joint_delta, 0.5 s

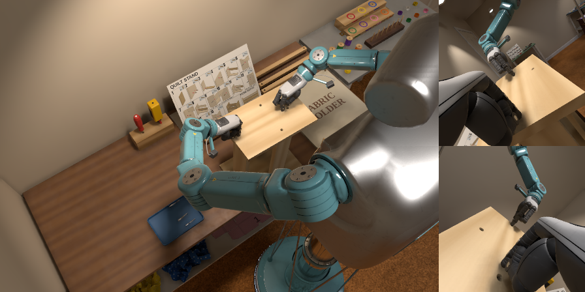R joints 44 31 -68 66 -60 53 96, 426 -81 1208, -6 36 -93, 8 93 36, 0, tips 21 44 80, 18 42 122, 6 44 75. L joints 51 34 -78 63 -48 52 89, 431 112 1206, -6 -35 -93, -8 93 -35, 0, tips 21 -44 80, 17 -48 124, 6 -43 75. Torso joints 737. Base. Camera -163 575 2397, 43 -28 -86, -57 -82 -2

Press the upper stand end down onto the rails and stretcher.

R508523486544482488540500t500500501i502491495m500500500 L513519482550479475542500t500500500i498494502m500500500 B500500500
